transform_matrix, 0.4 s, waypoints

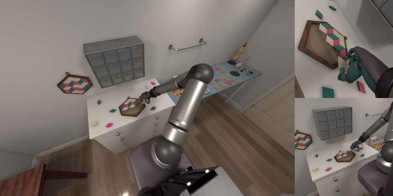R 530 -89 46, -1 0 -100, 86 52 -1, 17, tips 17 24 107, 17 68 108, 6 44 66, -10 42 59, -22 40 54. Base. Camera 12 121 796, 57 -26 -78, -42 -91 0
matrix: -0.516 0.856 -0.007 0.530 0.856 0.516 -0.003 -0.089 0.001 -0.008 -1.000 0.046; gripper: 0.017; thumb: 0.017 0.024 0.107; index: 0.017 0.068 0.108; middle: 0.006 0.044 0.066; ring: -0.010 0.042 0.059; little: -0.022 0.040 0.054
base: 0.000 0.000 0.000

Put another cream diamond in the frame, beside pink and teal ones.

matrix: -0.497 0.868 0.003 0.547 0.868 0.497 0.002 -0.039 0.000 0.003 -1.000 0.033; gripper: 0.002; thumb: 0.017 0.027 0.106; index: 0.018 0.064 0.107; little: -0.021 0.040 0.054
